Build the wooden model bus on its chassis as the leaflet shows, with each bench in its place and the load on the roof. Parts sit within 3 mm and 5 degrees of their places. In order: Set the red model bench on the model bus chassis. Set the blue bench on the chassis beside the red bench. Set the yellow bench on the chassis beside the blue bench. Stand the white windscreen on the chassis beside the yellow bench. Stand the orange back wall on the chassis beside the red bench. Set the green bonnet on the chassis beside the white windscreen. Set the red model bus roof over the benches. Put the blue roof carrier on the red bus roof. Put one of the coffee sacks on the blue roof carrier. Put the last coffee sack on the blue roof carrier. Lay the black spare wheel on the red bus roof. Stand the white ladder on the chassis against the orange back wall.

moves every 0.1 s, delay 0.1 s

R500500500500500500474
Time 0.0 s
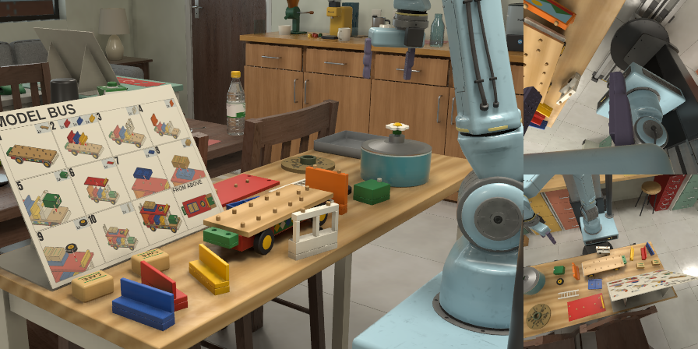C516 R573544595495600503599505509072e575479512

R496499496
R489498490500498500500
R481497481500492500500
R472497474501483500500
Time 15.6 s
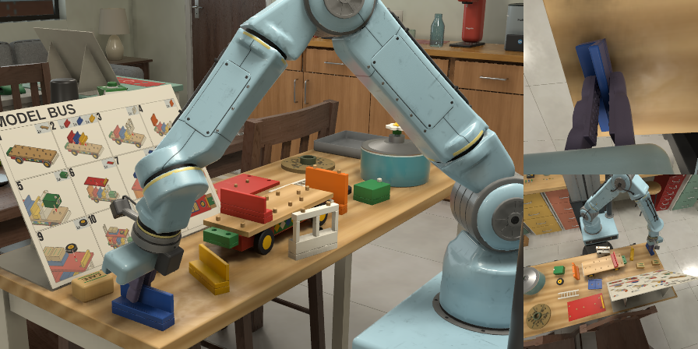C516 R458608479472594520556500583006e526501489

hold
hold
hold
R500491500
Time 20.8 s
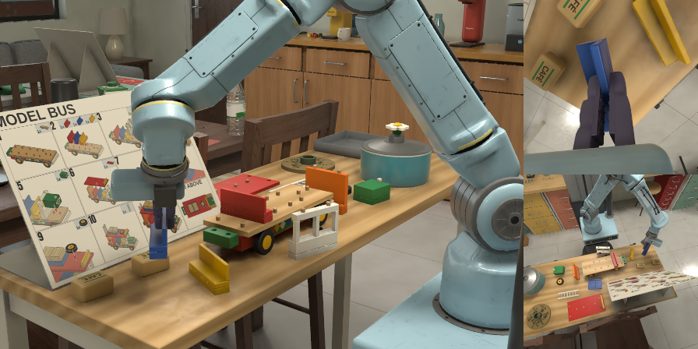C516 R467586498497594534600501506005e537493492

R520483525500531500500
R520486525500531500500
R520487526500532500500
R520489526500531499500
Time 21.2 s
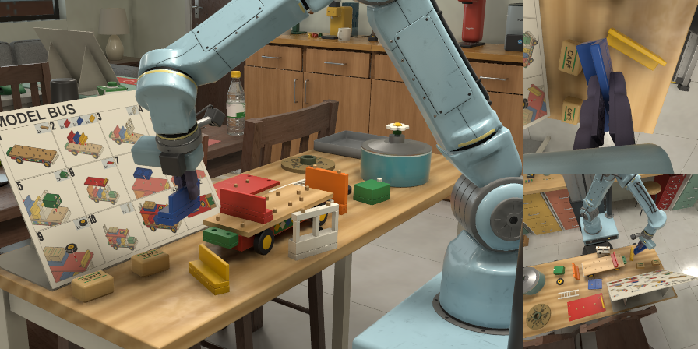C516 R476578509513594532592500460005e541491495

R520490526500531499500
R520492525500531500500
R520494524500531500500
R520495525500531500500
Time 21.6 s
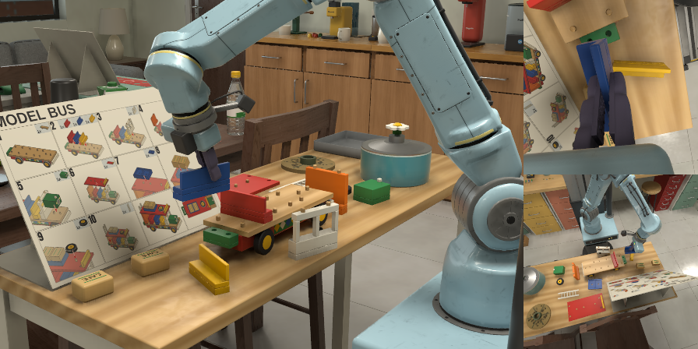C516 R484574520527594522564500423005e543489499

R519497525500531500500
R519499524500531500500e501500508
R518501523500531500500
R517504523500531500500
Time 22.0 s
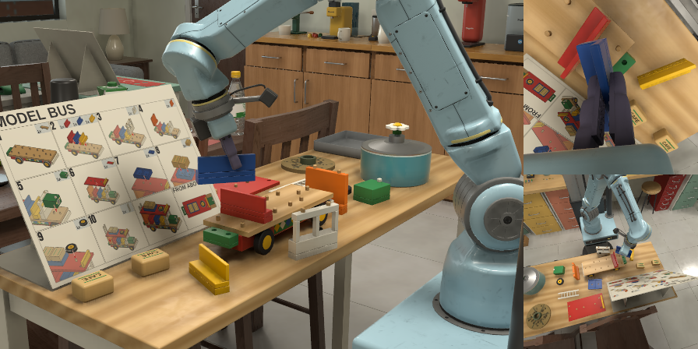C516 R494573532534594505516500401005e545488504

R517506523499531500500
R517510522499531500500
R515514520500530500500
R513520518500529500500
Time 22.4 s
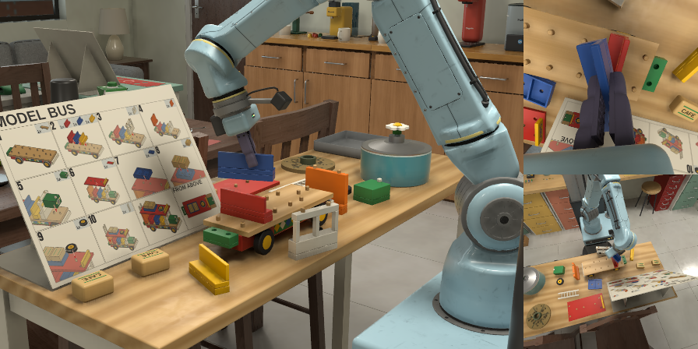C516 R501576542533594488469499405005e545489510

R510525515500527499500
R506524509500517500500
R503520504500507500500
R501511501
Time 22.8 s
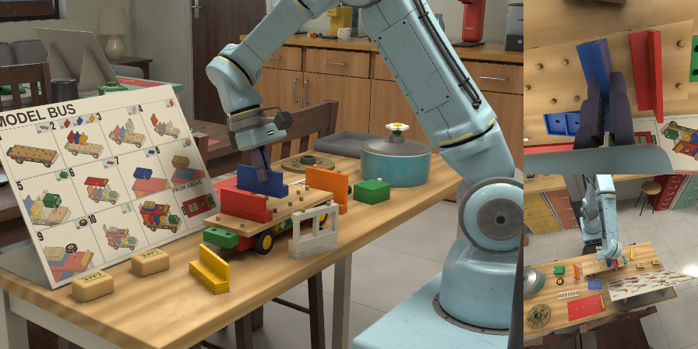C516 R504585547528593478441499419005e541492513

hold
hold
R500500500
hold
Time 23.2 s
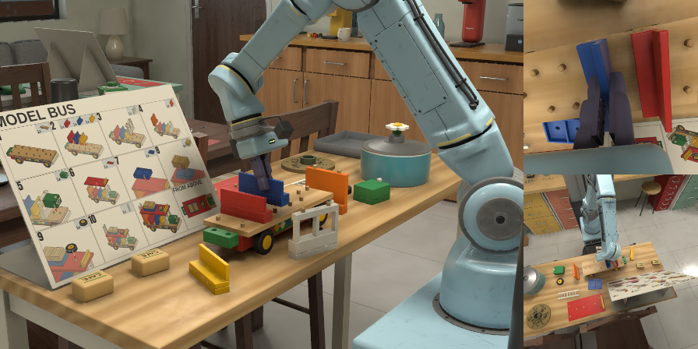C516 R505588547528593478440500420005e540493514

R500502500
R499505501
R499506501
R499505500
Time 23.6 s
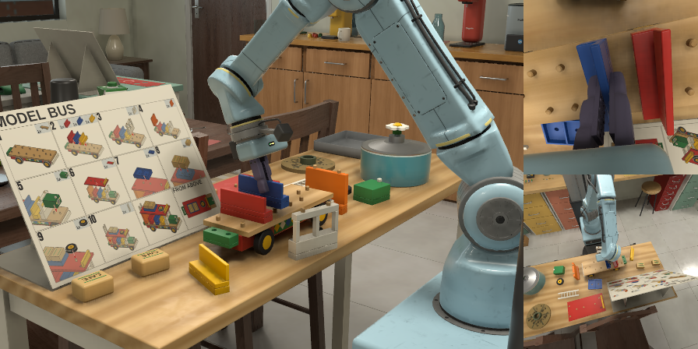C516 R504590548528593478440500420005e539493514

R500505500
R500506500
R500506500
R500505500
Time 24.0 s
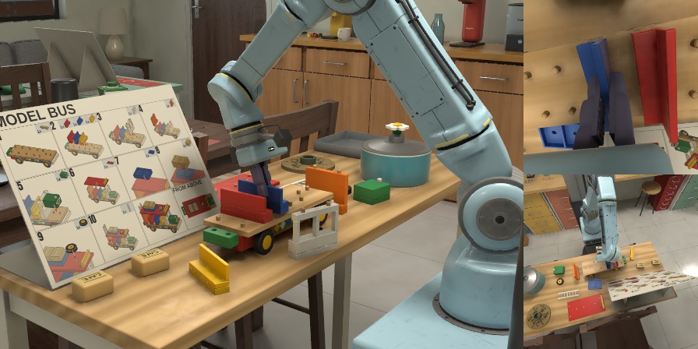C516 R504592548528593478440500420005e538494515

R500505500
R500505500
R500500500
hold
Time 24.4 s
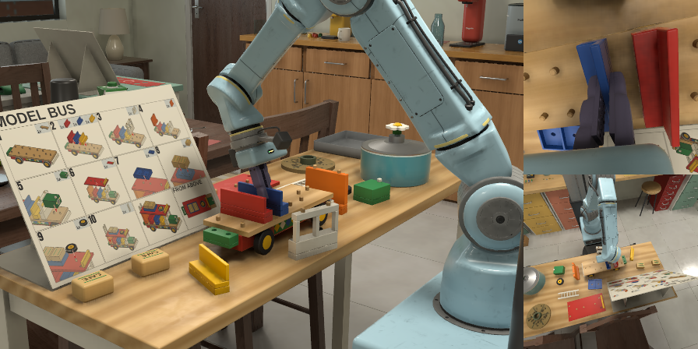C516 R504593548529593478439500420005e537495515

hold
hold
hold
hold
R500500500500500500510
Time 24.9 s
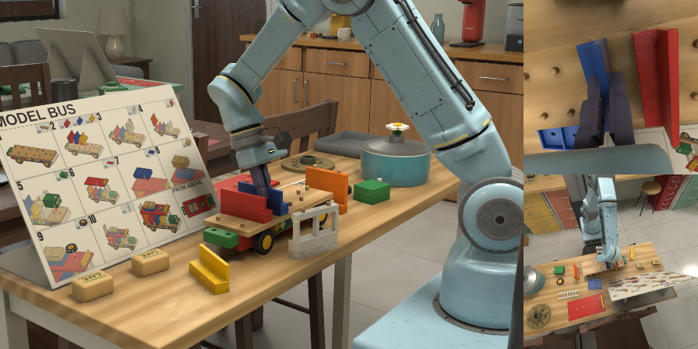C516 R504593548528593478440500420005e538494515

hold
hold
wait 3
R499499499
R498497498
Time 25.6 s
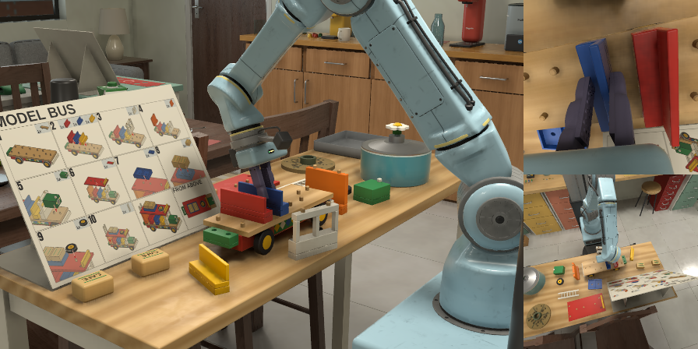C516 R504593548528593478440500420016e538494515

R499488498
R499479498500501501500
R496477492501503501500
R492480482501506500530
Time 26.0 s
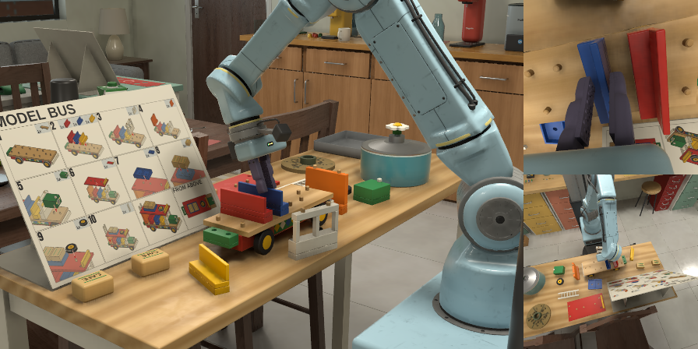C516 R504588547527594478439499421016e540492514

R484484467500510500500
R478490456500513501500
R474497449500514501500
R474503448500513500500
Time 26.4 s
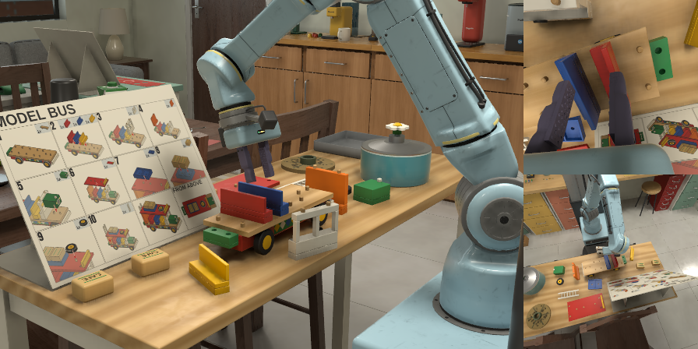C516 R497581534524594476429500430043e544490508

R475511450500512500500
R475518451500511501500
R478525456500510501500e482511479
R481531462499508500500
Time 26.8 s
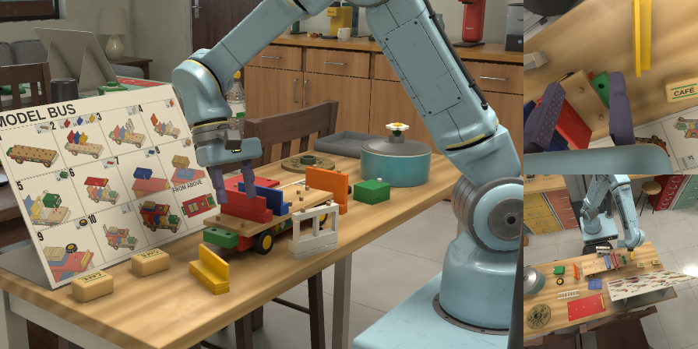C516 R485586509518594472416500446046e538492497

R487528475499505500500
R493521487
R497512494
hold
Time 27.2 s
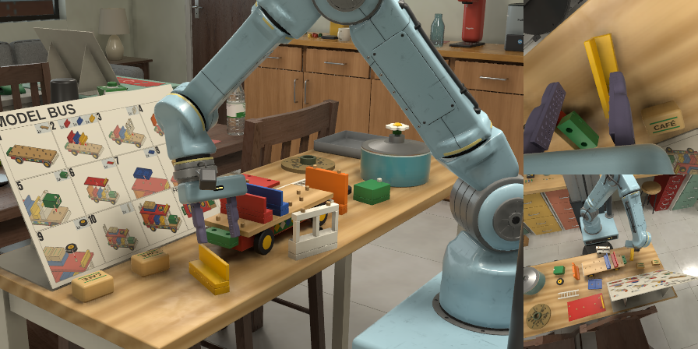C516 R481596500516594470413500451046e532496493

hold
hold
R505504504500500500492
R510508507500500500477
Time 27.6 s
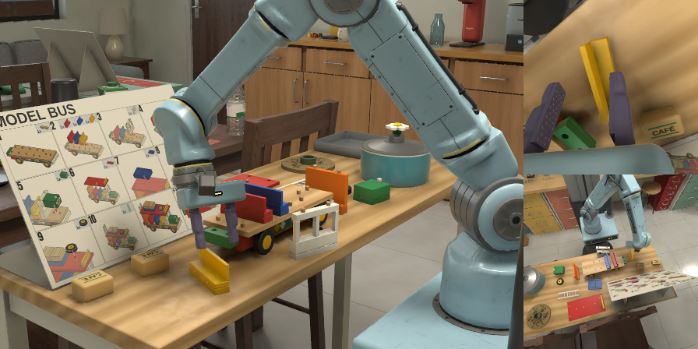C516 R481597499516594470413500451046e532497493

R509514507
R505520504500499500483
R502521502
R501517501501500500495
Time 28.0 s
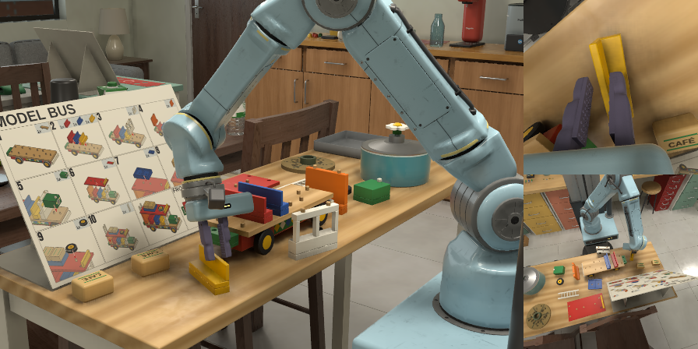C516 R484604501517594470413499450018e530498495

R502510501
R502503501500500500500
R502500501
hold
